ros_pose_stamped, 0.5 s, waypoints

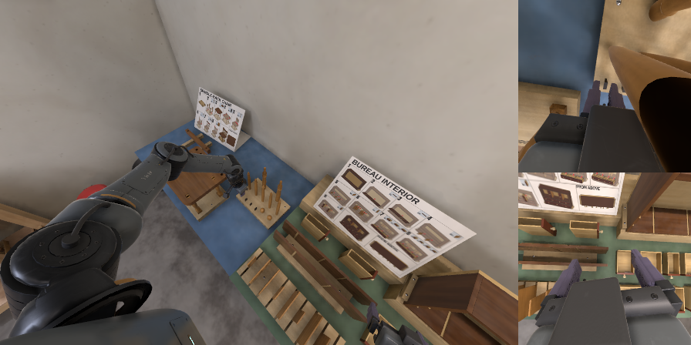R 410 -247 386, 60 -3 -80, 19 -97 17, 94. L 457 459 71, 8 0 -100, 1 -100 0, 19. Base. Head 46 57. Camera 209 51 996, 38 39 -84, 72 -69 0
right_pose: {position: {x: 0.4098, y: -0.2471, z: 0.3858}, orientation: {x: 0.942, y: 0.118, z: 0.311, w: 0.054}}
right_gripper: {position: 0.0940}
left_pose: {position: {x: 0.4567, y: 0.4586, z: 0.0711}, orientation: {x: 0.999, y: 0.004, z: 0.042, w: 0.001}}
left_gripper: {position: 0.0189}
base: {forward: 0.0000, left: 0.0000, turn_left: 0.000}
head: {pan: 0.804, tilt: 0.995}

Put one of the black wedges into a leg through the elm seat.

right_pose: {position: {x: 0.4094, y: -0.2473, z: 0.3856}, orientation: {x: 0.942, y: 0.119, z: 0.311, w: 0.054}}
left_pose: {position: {x: 0.4551, y: 0.4569, z: 0.0477}, orientation: {x: 0.999, y: 0.003, z: 0.042, w: 0.000}}
base: {forward: -0.0001, left: -0.0002, turn_left: 0.000}
head: {pan: 0.806, tilt: 0.995}
